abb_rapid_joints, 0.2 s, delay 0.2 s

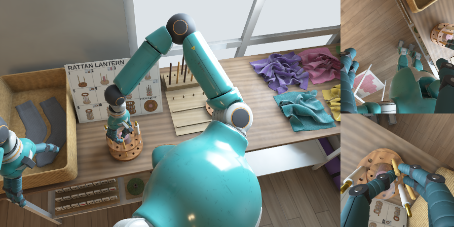R joints 132 44 -115 114 124 -48 -8, 363 -18 212, -8 14 -99, 15 98 13, 5, tips 0 -9 145, 12 10 147, -12 17 147. L joints 129 87 -70 107 -51 115 -15, 327 273 496, 0 -1 -100, 27 -96 1, 126, tips 0 75 145, 12 -74 147, -12 -74 147. Torso joints 470. Base. Camera -57 245 1162, 30 -42 -85, -78 -63 4
T_ROB_R: MoveAbsJ [132.2,44.1,-114.6,113.7,124.4,-48.1,-8.2], vmax, fine, tool0;
T_ROB_R: g_MoveTo 5.5;
T_ROB_R: Set_thumb [0.0,-9.1,145.3];
T_ROB_R: Set_index [11.5,9.8,147.2];
T_ROB_R: Set_middle [-11.5,17.0,146.7];
T_ROB_L: MoveAbsJ [128.7,87.2,-69.7,107.3,-50.6,115.1,-15.3], vmax, fine, tool0;
T_ROB_L: g_MoveTo 126.1;
T_ROB_L: Set_thumb [0.0,75.1,145.4];
T_ROB_L: Set_index [11.5,-74.1,146.5];
T_ROB_L: Set_middle [-11.5,-74.1,146.5];
Set_torso [469.8];
Set_base [0.0,0.0,0.0];

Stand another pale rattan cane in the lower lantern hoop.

T_ROB_R: MoveAbsJ [131.6,43.6,-115.0,113.8,123.4,-47.2,-7.7], vmax, fine, tool0;
T_ROB_R: g_MoveTo 0.0;
T_ROB_R: Set_thumb [0.0,-5.9,144.4];
T_ROB_R: Set_index [11.5,5.4,145.2];
T_ROB_R: Set_middle [-11.5,17.5,146.8];
Set_base [-0.1,0.0,0.0];
